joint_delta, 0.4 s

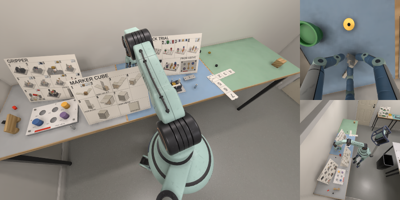R joints 42 59 57 7 58 -40, 472 -444 33, 0 0 -100, 100 -9 0, 32, tips 0 -24 146, 21 12 146, -21 12 146. Torso joints 274. Base. Head -63 57. Camera 4 148 708, 25 -48 -84, -89 -46 0

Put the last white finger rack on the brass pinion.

R500500500500500500483t500510500i491494500m509495500 B500500500 E500500
